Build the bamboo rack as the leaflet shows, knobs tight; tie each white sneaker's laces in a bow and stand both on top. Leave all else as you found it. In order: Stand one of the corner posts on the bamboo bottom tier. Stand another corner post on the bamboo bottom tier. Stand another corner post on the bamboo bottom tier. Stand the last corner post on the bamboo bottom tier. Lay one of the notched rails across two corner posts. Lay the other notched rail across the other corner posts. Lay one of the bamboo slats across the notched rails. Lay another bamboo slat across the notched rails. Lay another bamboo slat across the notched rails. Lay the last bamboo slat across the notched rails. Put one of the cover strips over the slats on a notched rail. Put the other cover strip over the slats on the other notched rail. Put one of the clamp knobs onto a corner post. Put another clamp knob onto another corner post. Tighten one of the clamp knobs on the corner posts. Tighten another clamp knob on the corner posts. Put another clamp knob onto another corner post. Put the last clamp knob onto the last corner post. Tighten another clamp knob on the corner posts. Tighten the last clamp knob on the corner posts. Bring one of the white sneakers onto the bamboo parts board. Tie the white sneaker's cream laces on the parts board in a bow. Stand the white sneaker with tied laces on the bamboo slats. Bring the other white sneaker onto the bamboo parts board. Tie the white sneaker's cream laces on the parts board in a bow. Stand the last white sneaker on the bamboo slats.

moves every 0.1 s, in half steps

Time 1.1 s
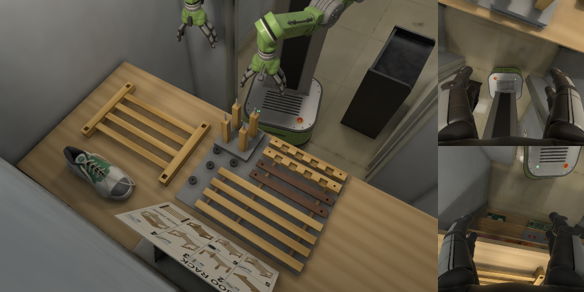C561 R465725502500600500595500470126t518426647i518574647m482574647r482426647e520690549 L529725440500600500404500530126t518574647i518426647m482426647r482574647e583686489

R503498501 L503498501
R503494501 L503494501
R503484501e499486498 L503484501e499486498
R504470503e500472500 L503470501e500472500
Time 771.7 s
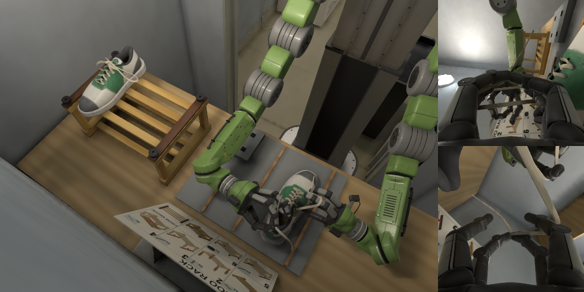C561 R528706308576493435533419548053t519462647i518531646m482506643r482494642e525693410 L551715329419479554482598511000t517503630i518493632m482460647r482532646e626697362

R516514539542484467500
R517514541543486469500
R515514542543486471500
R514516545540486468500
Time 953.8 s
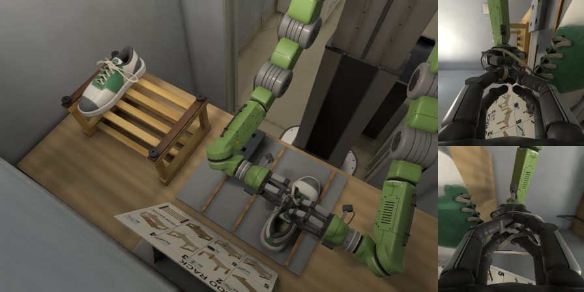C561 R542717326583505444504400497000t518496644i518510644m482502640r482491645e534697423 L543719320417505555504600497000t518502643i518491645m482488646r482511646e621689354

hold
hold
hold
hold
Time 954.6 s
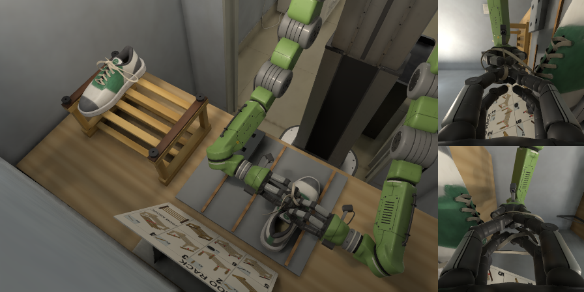C561 R542717326583505444504400497000t518496644i518510644m482502640r482491645e534697423 L543719320417505555504600497000t518502643i518491645m482488646r482511646e621689354

hold
hold
hold
hold
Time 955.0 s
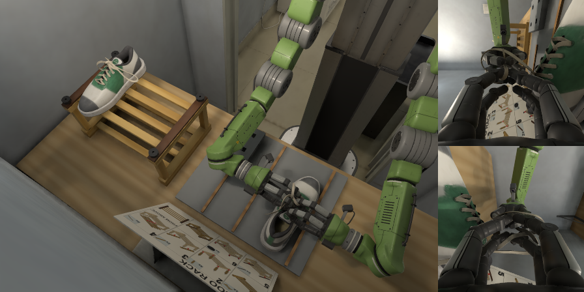C561 R542717326583505444504400497000t518496644i518510644m482502640r482491645e534697423 L543719320417505555504600497000t518502643i518491645m482488646r482511646e621689354

hold
hold
hold
hold
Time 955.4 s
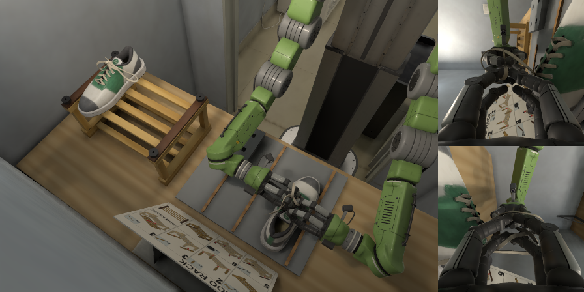C561 R542717326583505444504400497000t518496644i518510644m482502640r482491645e534697423 L543719320417505555504600497000t518502643i518491645m482488646r482511646e621689354

hold
hold
hold
hold
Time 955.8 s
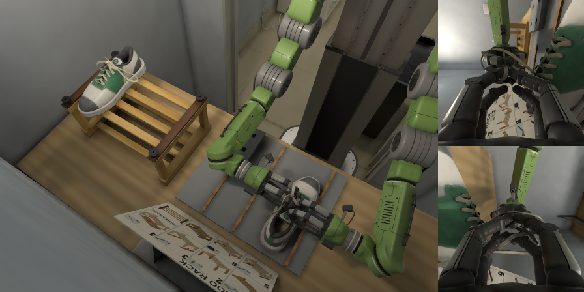C561 R542717326583505444504400497000t518496644i518510644m482502640r482491645e534697423 L543719320417505555504600497000t518502643i518491645m482488646r482511646e621689354

hold
hold
hold
hold
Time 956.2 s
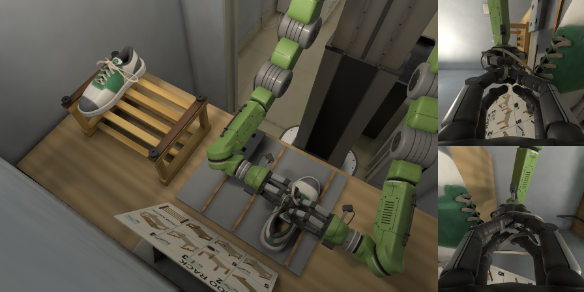C561 R542717326583505444504400497000t518496644i518510644m482502640r482491645e534697423 L543719320417505555504600497000t518502643i518491645m482488646r482511646e621689354

hold
hold
hold
hold
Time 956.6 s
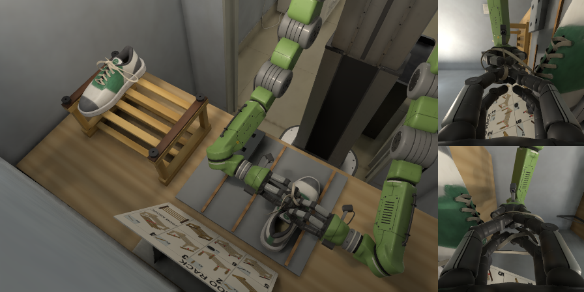C561 R542717326583505444504400497000t518496644i518510644m482502640r482491645e534697423 L543719320417505555504600497000t518502643i518491645m482488646r482511646e621689354

hold
R499502503503500505500 L501500502497500495500
R496506502506500512500 L501500502494500489500
R496506502509500513500 L501500502491500487500
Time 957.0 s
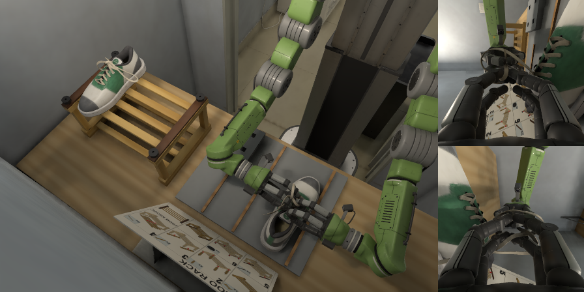C561 R542718326583511445510401494000t518496644i518510644m482502640r482491645e534697423 L543719320417511555509599494000t518502643i518491645m482488646r482511646e621689355

R499506503509500513500 L503502501490500485500
R499506503509500513500 L503500501490500485500
R496506502510500515500 L503500501491500487500
R496504502508500516500 L503500501491500487500
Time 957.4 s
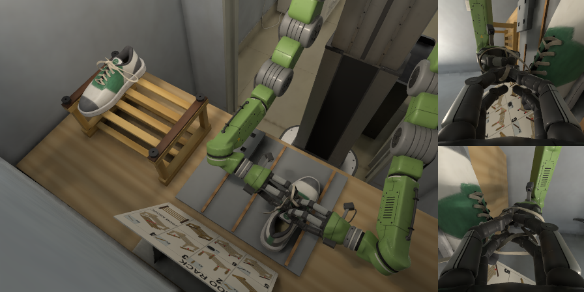C561 R541720326581524446520403487000t518496644i518510644m482502640r482491645e535697423 L544720320419523554519597487000t518502643i518491645m482488646r482511646e622689357

R499502503508500516500 L503502501491500487500
R500502504509500513500 L504502500491500487500
R499500503509500513500 L504502500491500487500
R499500503509500513500 L504502500490500485500
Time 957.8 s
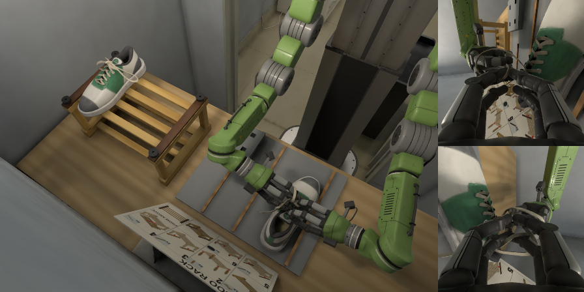C561 R541721327578535448529406481000t518496644i518510644m482502640r482491645e535696423 L544721320422535552529594481000t518502643i518491645m482488646r482511646e622688358

R499500503509500513500 L504500498491500487500
R500500504505500509500 L503498501495500491500
hold
R499500503 L501498502
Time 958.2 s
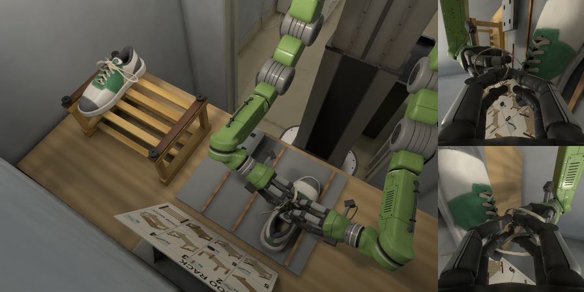C561 R540721327576540449534409478000t518496644i518510644m482502640r482491645e536695423 L545721319424541550534591478000t518502643i518491645m482488646r482511646e622688359

hold
hold
hold
R501498502505500506500 L503500501495500494500
R500500504509500513500 L504500500491500487500
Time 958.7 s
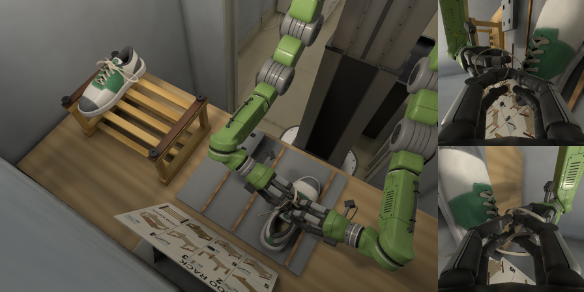C561 R540722327575542450535409476000t518496644i518510644m482502640r482491645e536695423 L545722319424542550535591477000t518502643i518491645m482488646r482511646e622688359

R498498505509500518500 L506498499490500485500
R498500505511500517500 L506498499489500483500
R497498504510500515500 L504500500489502483500
R497500504510500515500 L504500500490500485500
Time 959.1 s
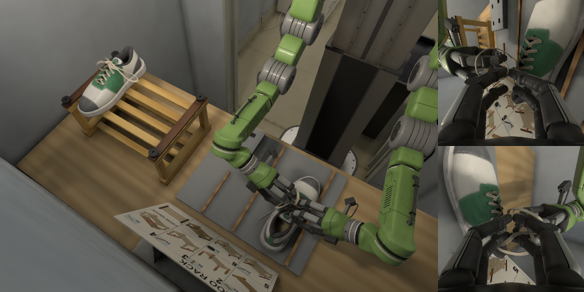C561 R540722328570554453545416470000t518496644i518510644m482502640r482491645e537694422 L546722318430555546545584469000t518502643i518491645m482488646r482511646e621687360

R497500504511500517500 L505500497490500485500
R497500504511498517500 L509500495489500483500
R497502506510498515500 L509500495489500483500
R496500505508500516500 L510500497490500485500
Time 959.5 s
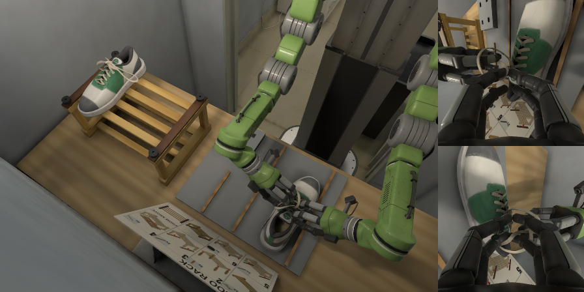C561 R539723328564564458554423464000t518496644i518510644m482502640r482491645e537692421 L547723317436564542553577464000t518502643i518491645m482488646r482511646e620685361

R497500504 L506500499
R500498504502500504500 L504498500498500496500
hold
L501498502
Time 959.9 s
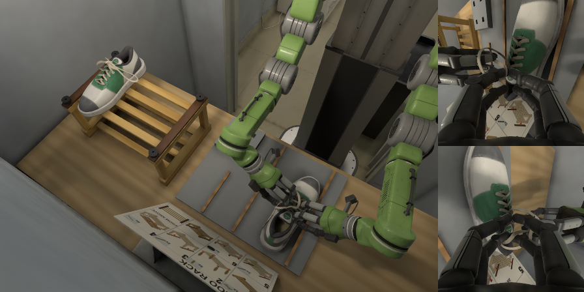C561 R538723329560569460558428462000t518496644i518510644m482502640r482491645e538692421 L548723317440569540558572462000t518502643i518491645m482488646r482511646e620685361

hold
R499500503502500504500 L503500501
R496500505504500507500 L508500498499500498500
R496500505505500509500 L512500496498500496500
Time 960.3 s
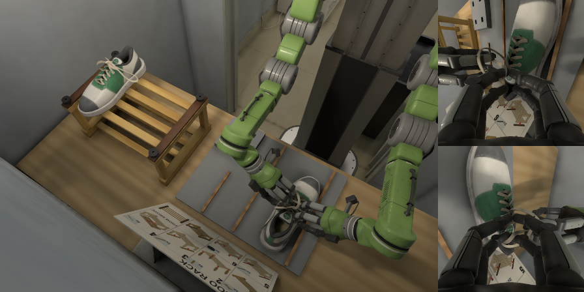C561 R537723329558572461560430460000t518496644i518510644m482502640r482491645e538691420 L549723316440570539558571461000t518502643i518491645m482488646r482511646e620685361

R497500504 L512500494495500496500
L512502494495500496500
L512502494497500495500
L512502496
